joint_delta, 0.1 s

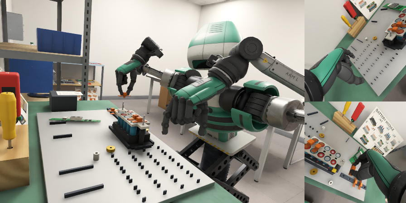R joints 126 52 -77 123 80 -95 69, 490 -123 150, 0 -1 -100, 100 1 0, 3, tips 16 34 124, 16 60 125, 7 45 63, -10 41 57, -21 41 52. L joints 129 78 -83 117 93 -78 21, 510 270 147, 0 1 -100, -94 34 0, 53, tips 16 -1 124, 15 -93 125, 6 -43 74, -10 -41 66, -22 -39 59. Torso joints 121. Base. Camera 821 587 313, -54 -81 -24, -84 52 13

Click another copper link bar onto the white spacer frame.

R505385478444480495555497t501512497i502489496m500500500r500501500l500500500 L499500499500500502500501t500499500i500500500m500500500r500500500l500500500 T501 B500500500
